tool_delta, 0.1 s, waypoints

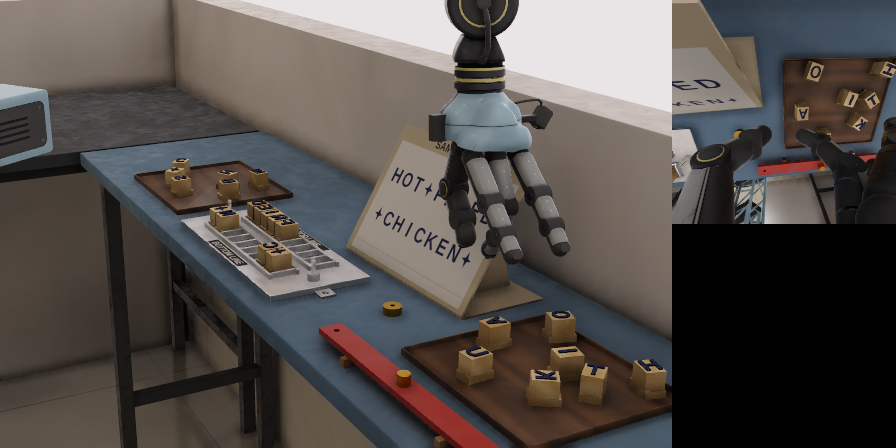R 174 404 1133, 3 100 -9, 39 -10 -92, 32, tips 0 -29 176, 30 125 157, 0 26 178, -30 123 159. Camera 535, 0 33 95, 100 0 0

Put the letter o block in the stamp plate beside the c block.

R573554548499497542501t500500500i500499501m500500500r500502498
